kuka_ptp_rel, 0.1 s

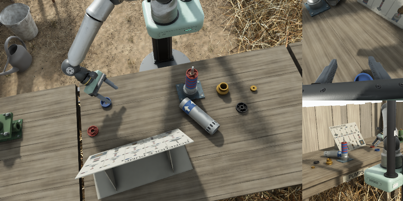R joints 46 49 -8 82 48 78 44, 497 -340 75, 35 61 -71, 87 -50 0, 69. Torso joints 465. Base. Camera 1102 -170 1124, -45 1 -89, 17 98 -8

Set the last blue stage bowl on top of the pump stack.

PTP_REL {A1 0.89, A2 2.18, A3 -0.13, A4 -3.29, A5 -0.25, A6 1.23, A7 0.27}
